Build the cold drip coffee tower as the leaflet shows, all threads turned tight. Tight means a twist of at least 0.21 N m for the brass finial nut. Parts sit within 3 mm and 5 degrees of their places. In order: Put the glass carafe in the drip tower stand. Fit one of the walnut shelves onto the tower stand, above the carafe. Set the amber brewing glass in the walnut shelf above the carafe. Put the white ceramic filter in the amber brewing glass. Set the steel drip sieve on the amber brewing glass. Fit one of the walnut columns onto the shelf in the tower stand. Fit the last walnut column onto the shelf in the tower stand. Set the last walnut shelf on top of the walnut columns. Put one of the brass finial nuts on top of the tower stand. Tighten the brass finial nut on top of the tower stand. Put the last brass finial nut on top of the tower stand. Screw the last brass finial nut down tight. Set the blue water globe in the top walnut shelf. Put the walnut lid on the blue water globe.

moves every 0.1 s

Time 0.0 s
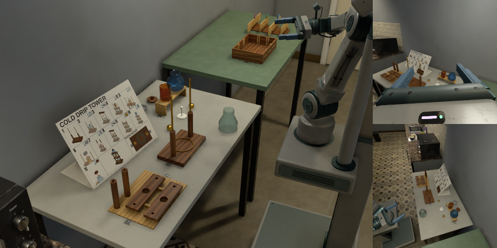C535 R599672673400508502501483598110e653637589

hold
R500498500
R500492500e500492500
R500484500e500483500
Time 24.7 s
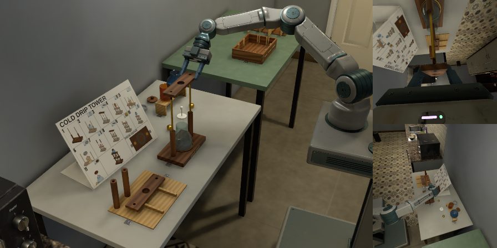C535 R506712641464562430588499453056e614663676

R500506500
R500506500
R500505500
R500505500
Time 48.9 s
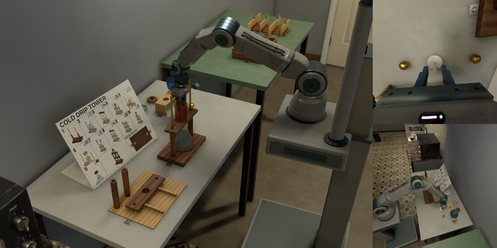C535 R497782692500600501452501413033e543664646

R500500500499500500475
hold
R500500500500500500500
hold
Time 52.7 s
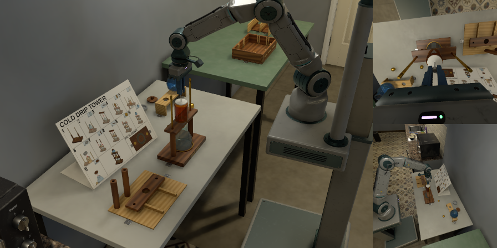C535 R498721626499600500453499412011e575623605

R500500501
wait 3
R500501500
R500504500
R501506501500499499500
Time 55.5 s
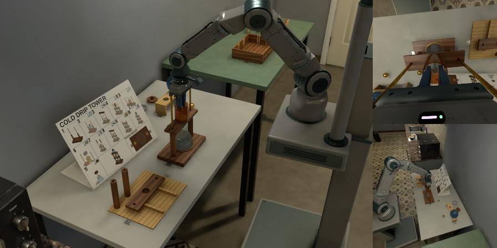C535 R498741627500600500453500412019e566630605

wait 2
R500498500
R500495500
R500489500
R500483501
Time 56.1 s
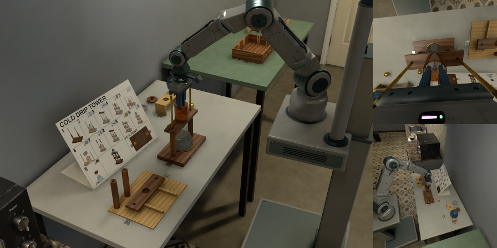C535 R498738627500600500453500412019e567629605

R499476501500501500500e510492497
R497472502501501501500
R491475505502502502500
R484483510502505503503
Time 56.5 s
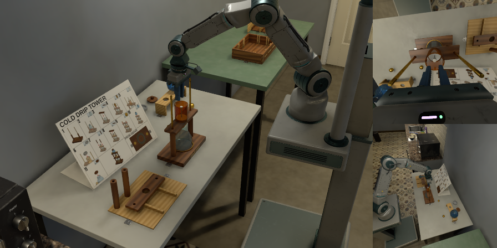C535 R495727628498600502451500413019e571626604

R474494516503507504500
R468505522504508506506
R466515529505507507500
R467520535506506509512
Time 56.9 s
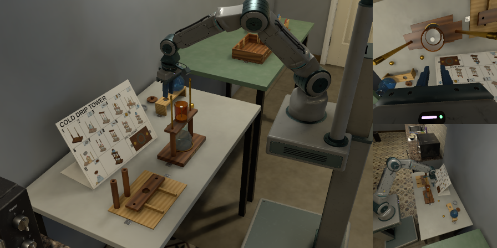C535 R482730638490599508442501418040e564632605

R471522542507504510500
R475522546507502511515
R478523549507500511500
R480524550507499511514
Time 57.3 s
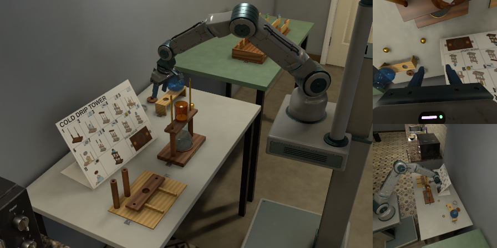C535 R472740658476595518440500420068e556639611

R481524550507498511500
R481523550508498510510
R482525549508498510500
R482527546507497510505
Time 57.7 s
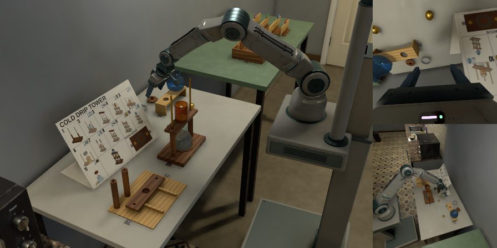C535 R465750678463589527442501418084e549647622

R483531544505496509500
R484534541504495508500
R485537538504493507500
R486537534504492506500
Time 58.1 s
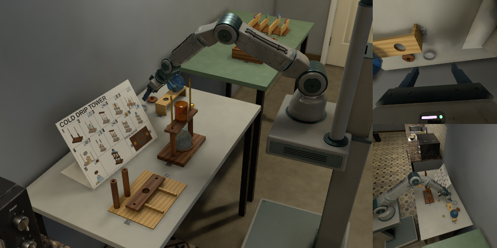C535 R458765695452583529449500414084e545658640

R487535530503493505500
R488531524502494504500
R490523517501496503500
R493516511501498502500
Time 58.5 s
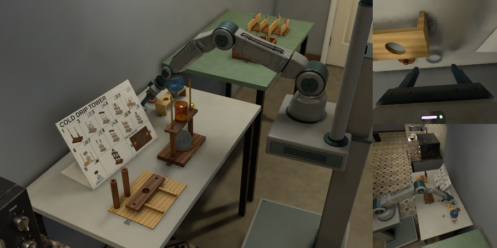C535 R454777704446580527455500411084e544671655

R495509506
R497506502500499501500
hold
R500501501
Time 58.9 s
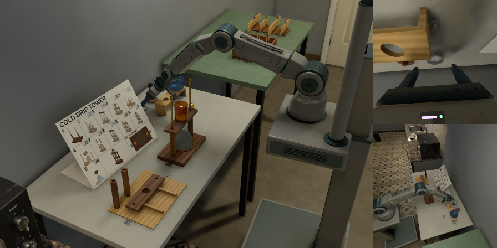C535 R453779705445579527456500410084e544675657

hold
hold
R500500500
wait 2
R499502501
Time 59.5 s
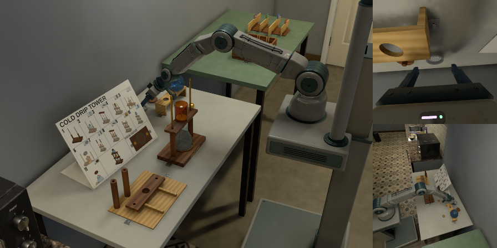C535 R452779705445579527456500410084e544675657

R497504501
R493509503
R490514504
R488519506
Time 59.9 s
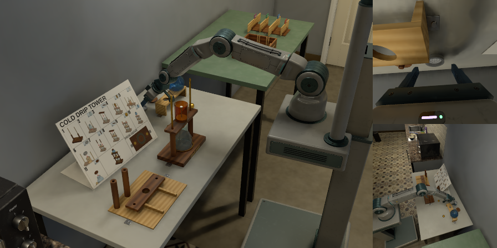C535 R449784707445579527456500410084e542680657

R487519507
R488516506
R491513504
R494508503
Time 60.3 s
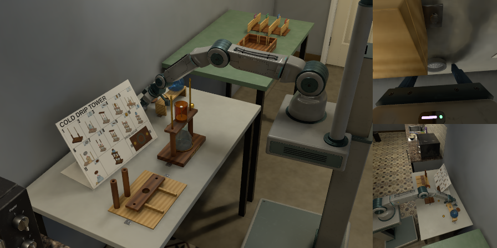C535 R445790709445579527456500410084e540692657

R497504501
R499501500
hold
R500500500
hold
R500500500500500500472
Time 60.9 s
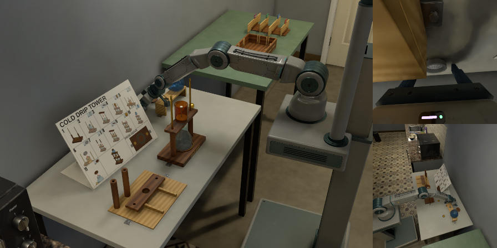C535 R444791709445579527456500410084e540694657

hold
hold
hold
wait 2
R500498500
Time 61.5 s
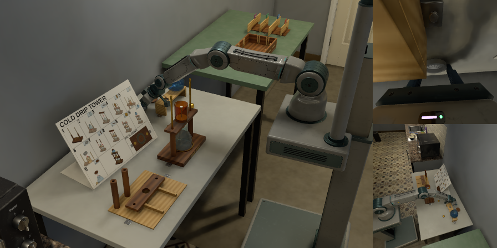C535 R444791709445579527456500410058e540694657

R500494500
R501487499
R502479497
R504470491500501500500
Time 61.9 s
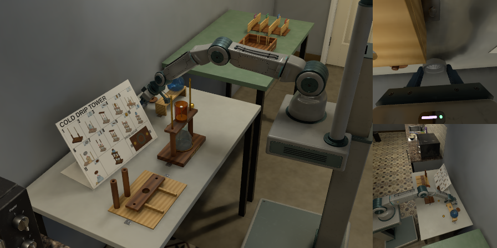C535 R445784708445579527456500410058e540689657

R506463485500502500500
R509459478500503500500
R512457474500503499500
R513457469500504499500
